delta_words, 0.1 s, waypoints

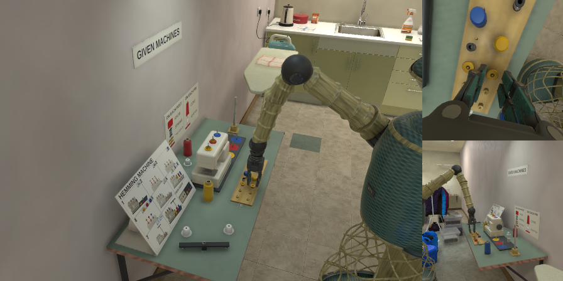R 243 1135 1399, -1 100 0, 96 1 -29, 33. Base. Camera 1933, 1 54 84, 100 -2 0

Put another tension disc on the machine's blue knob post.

R down 20 away 2 tipaway 0
